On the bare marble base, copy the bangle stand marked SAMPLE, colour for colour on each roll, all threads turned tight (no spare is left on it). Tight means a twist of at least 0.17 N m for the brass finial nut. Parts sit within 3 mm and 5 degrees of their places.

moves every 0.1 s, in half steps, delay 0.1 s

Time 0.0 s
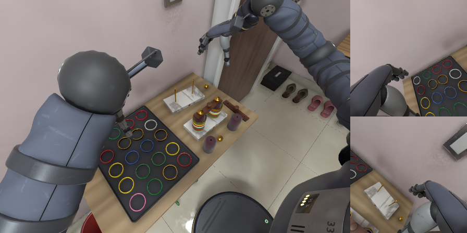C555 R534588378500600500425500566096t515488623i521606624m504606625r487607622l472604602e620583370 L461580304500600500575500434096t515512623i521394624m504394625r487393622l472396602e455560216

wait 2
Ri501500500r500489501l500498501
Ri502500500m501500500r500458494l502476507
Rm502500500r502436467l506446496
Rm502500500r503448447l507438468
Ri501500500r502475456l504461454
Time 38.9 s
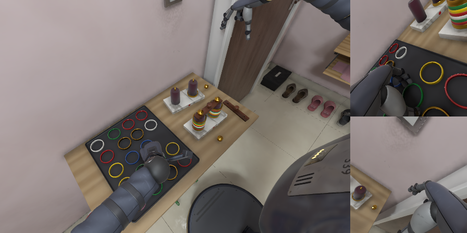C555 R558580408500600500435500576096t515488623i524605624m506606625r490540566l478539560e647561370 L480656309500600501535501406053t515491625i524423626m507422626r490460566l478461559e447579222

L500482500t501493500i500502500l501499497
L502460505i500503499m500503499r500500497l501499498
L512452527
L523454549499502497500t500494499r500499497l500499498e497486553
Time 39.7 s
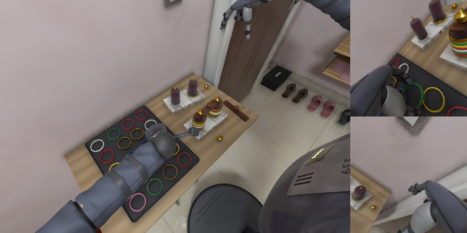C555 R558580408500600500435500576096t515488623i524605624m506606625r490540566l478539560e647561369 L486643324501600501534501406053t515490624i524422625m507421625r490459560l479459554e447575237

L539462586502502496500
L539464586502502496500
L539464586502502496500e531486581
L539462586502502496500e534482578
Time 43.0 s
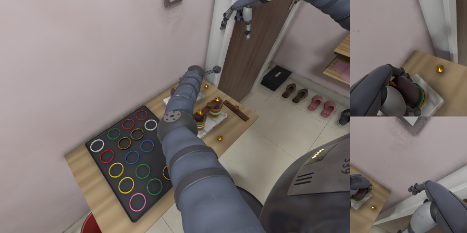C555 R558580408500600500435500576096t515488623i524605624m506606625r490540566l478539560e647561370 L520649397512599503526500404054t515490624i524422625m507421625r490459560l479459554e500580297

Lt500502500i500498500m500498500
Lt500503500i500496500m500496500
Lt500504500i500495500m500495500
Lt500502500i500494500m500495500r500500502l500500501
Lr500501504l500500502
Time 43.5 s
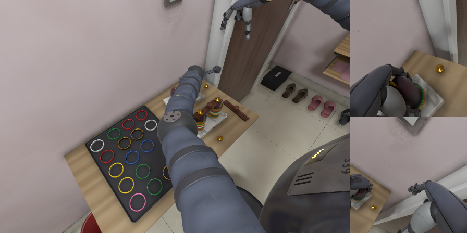C555 R558580408500600500435500576096t515488623i524605624m506606625r490540566l478539560e647561370 L520649397512599503526500404061t515493624i524418625m507417625r490459560l479459554e500580297

L500496500t500499500r500501505l500500503
L500476500r500501503l500500502
L500452500r500500503
L500426500l500501501
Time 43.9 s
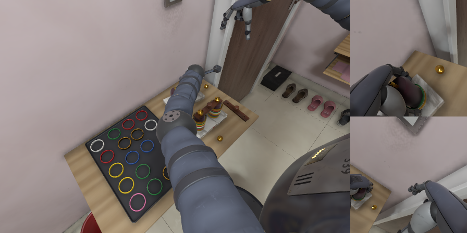C555 R558580408500600500435500576096t515488623i524605624m506606625r490540566l478539560e647561370 L520648397512599503526500404065t515494624i524414625m507414625r490460564l478459557e499579297

L497412497e461454500
L477420488499504502500
L456440477499508502500l501500501
L432468466499512502500
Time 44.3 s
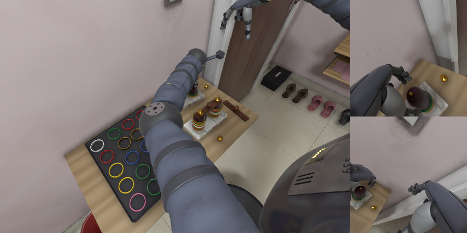C555 R558580408500600500435500576096t515488623i524605624m506606625r490540566l478539560e647561369 L519631397511599504526501403064t515493624i524414625m507414625r490460566l478460558e490571296

L416490457498516504500
L409504454498518504500l500501501e428498450
L410510455500518504500e434498450
L412518456500518504500
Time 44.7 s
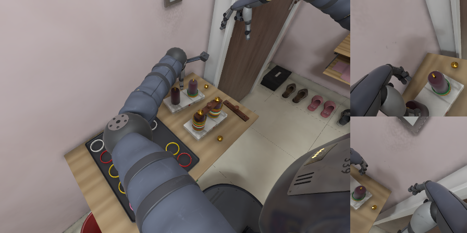C555 R558580408500600500435500576096t515488623i524605624m506606625r490540566l478539560e647561369 L501626388508600502515501401064t515493624i524414625m507414625r490460566l479460559e474570287

L414528457500518504500
L416534457500516504500
L418540458498516504500
L418544458498516504500
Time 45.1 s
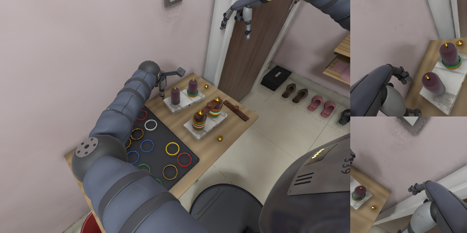C555 R558580408500600500435500576096t515488623i524605624m506606625r490540566l478539560e647561370 L482632378505600502501502400064t515493624i524414625m507414625r490460566l479461559e463572276

L422548460500516504500
L425550461500514504500e487520470
L429550463500514504500e492518477
L445538472500512504500
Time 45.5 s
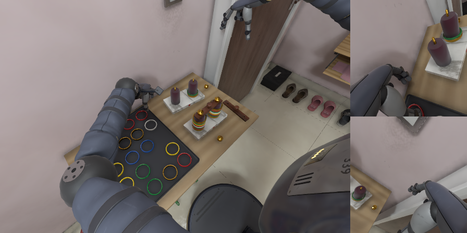C555 R558580408500600500435500576096t515488623i524605624m506606625r490540566l478539560e647561370 L464642370502600501490501401064t515493624i524414625m507414625r490460566l479461559e459577268

L464526482501508503500
L482512490
L495504496
hold
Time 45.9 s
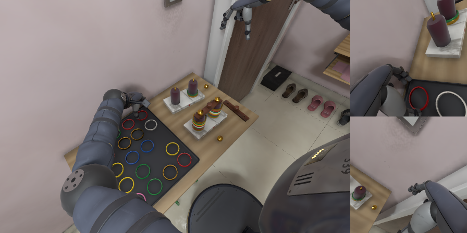C555 R558580408500600500435500576096t515488623i524605624m506606625r490540566l478539560e647561369 L455648365500600501484502401064t515493624i524414625m507414625r490460566l479461559e459580265

hold
L497512501
L497524501
L500532500
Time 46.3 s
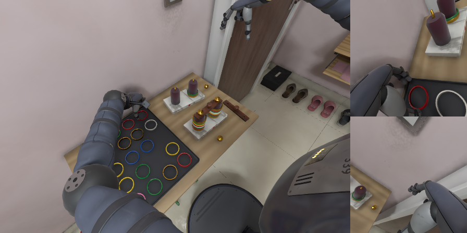C555 R558580408500600500435500576096t515488623i524605624m506606625r490540566l478539560e647561369 L455650365500600501484501401064t515493624i524414625m507414625r490460566l479461559e460580265

L502532501
L500526500
L500518500
L501510498
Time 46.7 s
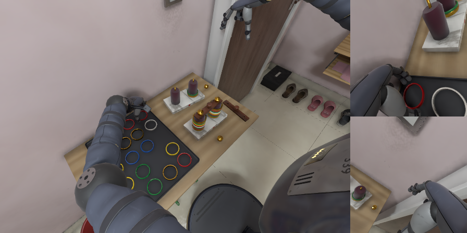C555 R558580408500600500435500576096t515488623i524605624m506606625r490540566l478539560e647561369 L455656365500600501484501401064t515493624i524414625m507414625r490460566l479461559e463584267

hold
Lt501499500
L500502500
Lt501495500i500505500m500504500
Lt500487500i500513500m500512500
Li500513500
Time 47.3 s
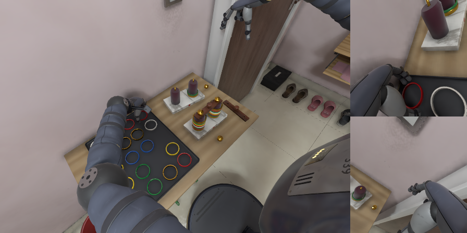C555 R558580408500600500435500576096t515488623i524605624m506606625r490540566l478539560e647561369 L455657365500600501484501401063t515493624i524415625m507415625r490460566l479461559e463584267

L500502500500500500500t500487500i500512500m500512500
Lt501497500i499500500m499500500
Lt501494500i499500500m499501499r500500497l500499498
L498498499l501500497
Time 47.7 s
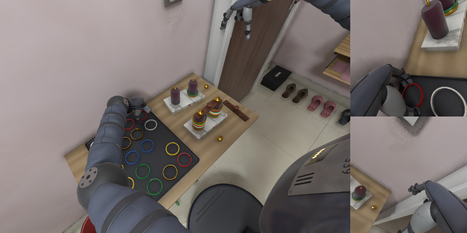C555 R558580408500600500435500576096t515488623i524605624m506606625r490540566l478539560e647561369 L455657365500600501484501401052t515490625i525424626m507423626r490460566l479461559e463584267

L500480500m500501499r500500497
L504456502t500493499i500503499m500503499r500500497l501500498
L518438508500496500500
L532428516501494498500r500499497l500499498e478458499
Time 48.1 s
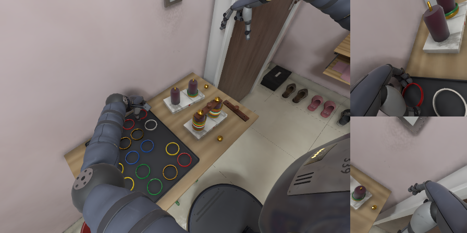C555 R558580408500600500435500576096t515488623i524605624m506606625r490540566l478539560e647561369 L455654365500600501484501401053t515489625i524422626m506421625r490460563l479461557e461582266

L547420522499492497500
L555418528499488497500
L566422535500486496500
L572430535500486496500r500499499l500500499
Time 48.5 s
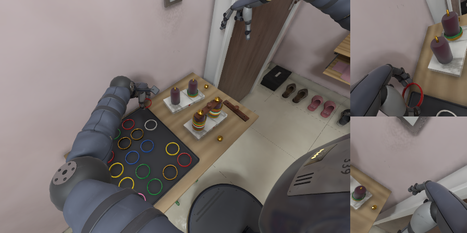C555 R558580408500600500435500576096t515488623i524605624m506606625r490540566l478539560e647561370 L465635370501600501490501400052t515489624i524422625m506421625r490459560l479460554e458573267

L581444539500486496500
L587460542500484496500e531478548
L593476547498482495500e544480556
L595488547500482496500
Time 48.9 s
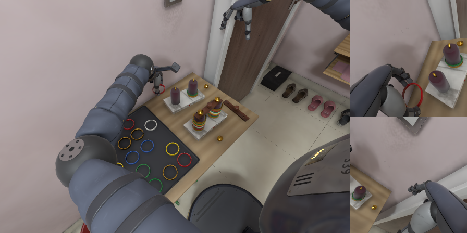C555 R558580408500600500435500576096t515488623i524605624m506606625r490540566l478539560e647561370 L482623379504600501502501400052t515489624i524422625m506421625r490459559l479460554e462567276

L595498547500482496500
L594504545500482496500
L594508545500482496500
L588510542502482496500
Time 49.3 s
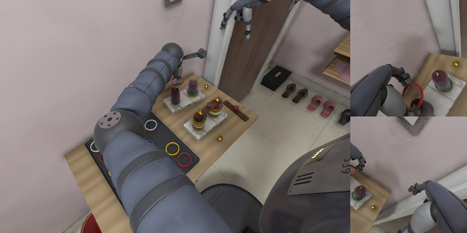C555 R558580408500600500435500576096t515488623i524605624m506606625r490540566l478539560e647561370 L503622389508600501516500401052t515489624i524422625m506421625r490459559l479460554e475566289

L570510534502486496500e565498537
L547510522501490498500
L521504511
hold
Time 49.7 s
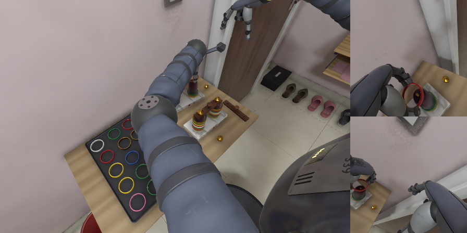C555 R559580408500600500435500576096t515488623i524605624m506606625r490540566l478539560e647561370 L518624396510599502525500403052t515489624i524422625m506421625r490459559l479460554e490567297

hold
hold
L502520501
L504542502t499494500m501503500
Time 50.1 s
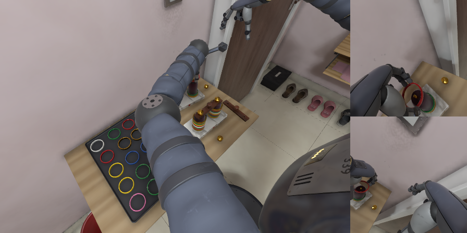C555 R558580408500600500435500576096t515488623i524605624m506606625r490540566l478539560e647561370 L520624397510599503527500404052t515489624i524422625m506421625r490459559l479460554e491567297

L504558500
L500564500
L500566500
L501562498
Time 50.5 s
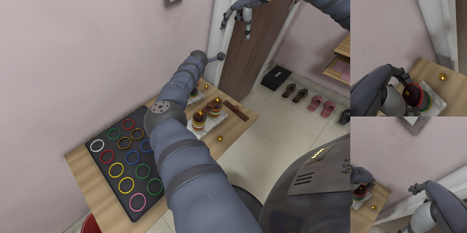C555 R558580408500600500435500576096t515488623i524605624m506606625r490540566l478539560e647561370 L520636397510599503527500404053t514489624i524422625m507421625r490459559l479460553e495573297

L501546498
L500530500
L500516500
hold
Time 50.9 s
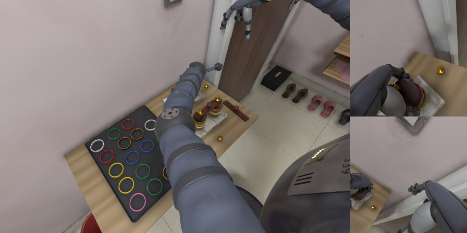C555 R558580408500600500435500576096t515488623i524605624m506606625r490540566l478539560e647561370 L520646397510599503527500404053t514489624i524422625m507421625r490458559l479460553e500578297

Lt501493500i499503500
hold
Lt501495500i499502500
Lt500499500i500501500m500501500
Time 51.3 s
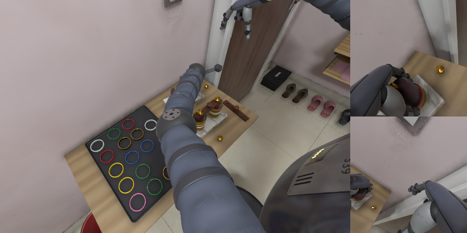C555 R558580408500600500435500576096t515488623i524605624m506606625r490540566l478539560e647561370 L520647397510599503527500404053t514489624i524422625m507421625r490458559l479460553e500579297

Lt500501500i500499500m500499500
Lt500502500i501498500m500498500
Lt500503500i500496500m500496500
Lt500504500i500495500m500495500
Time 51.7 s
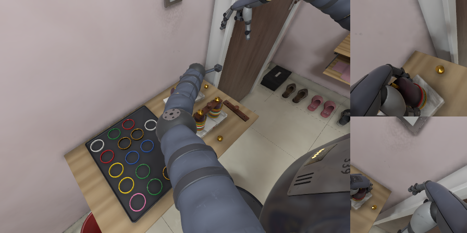C555 R558580408500600500435500576096t515488623i524605624m506606625r490540566l478539560e647561370 L520647397510599503527500404055t514491624i524421625m507420625r490458559l479460553e500579297

Lt500503500i500494500m500495500r500500502l500500502
Lt501501500r500500504
L502496501t501499500m499498500r499500506
L502474501r499500506l500500502
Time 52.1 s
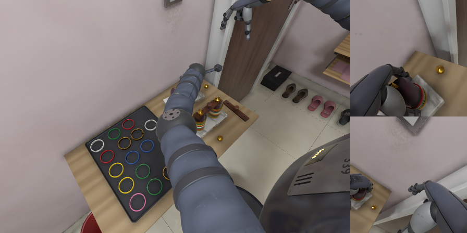C555 R558580408500600500435500576096t515488623i524605624m506606625r490540566l478539560e647561370 L520647397510599503527500404064t514494624i524415625m507415625r490458559l478460554e500579297

L502450501r500501505e475470502
L502420501r500501505l500500502
L501402494r500501504
L489416465l500500502
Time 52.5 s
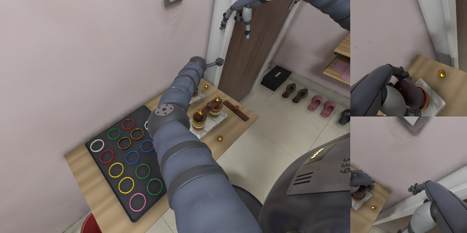C555 R558581408500600500435500576096t515488623i524605624m506606625r490540566l478539560e647561370 L520640397510599503527500404064t515493624i524414625m506414625r490459566l478460557e495573297

L475446431498500504500
L464484411i499500500r500500498e406488446
L464510402498500504500l501501501e413498439
L465526400498500504500e424510435
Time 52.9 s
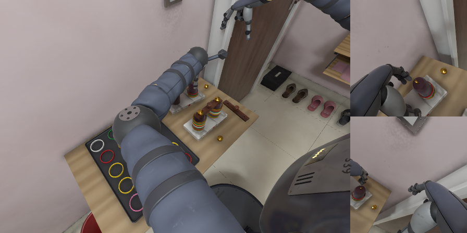C555 R559580408500600500435500576096t515488623i524605624m506606625r490540566l478539560e647561369 L517625388509600503527501404064t515493624i524414625m506414625r490460570l478460559e478568290

L466532401498500504500r500500498e433514432
L466536401497500503500
L466538403497500503500
L464540402498500506500
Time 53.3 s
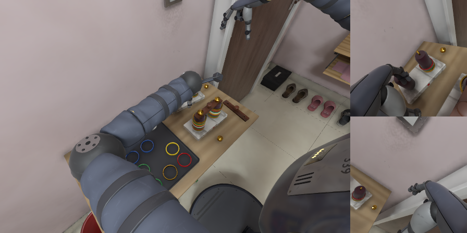C555 R558580408500600500435500576096t515488623i524605624m506606625r490540566l478539560e647561370 L509631363506600503527501404064t515493624i523414625m506414625r490460567l479461559e463571275

L466538403e458514425
L468538403498500504500e463510425
L469538406498500504500e468510423
L469538406498500504500e473512421
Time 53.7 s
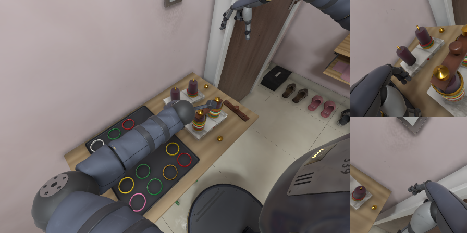C555 R558580408500600500435500576096t515488623i524605624m506606625r490540566l478539560e647561370 L501640342503600502527502404064t515493624i523414625m506414625r490460567l479461559e453574258

L469534410498500504500e479510423
L476528429
L486518452497500501500
L492510477497500501500
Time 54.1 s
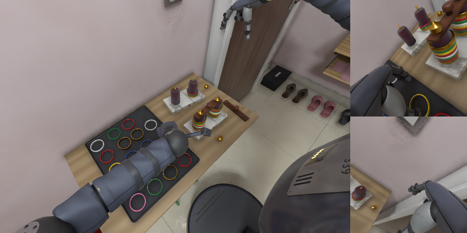C555 R558580408500600500435500576096t515488623i524605624m506606625r490540566l478539560e647561369 L495647323500600502527502404064t515493624i523414625m506414625r490460567l479461559e448577241

hold
L500500500
hold
L500502500
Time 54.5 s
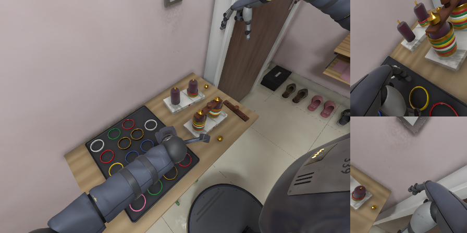C555 R558580408500600500435500576096t515488623i524605624m506606625r490540566l478539560e647561370 L494648320500600501527501404064t515493624i523414625m506414625r490460567l479461559e447577239

L500512500
L501522498
L501530498
L500532500
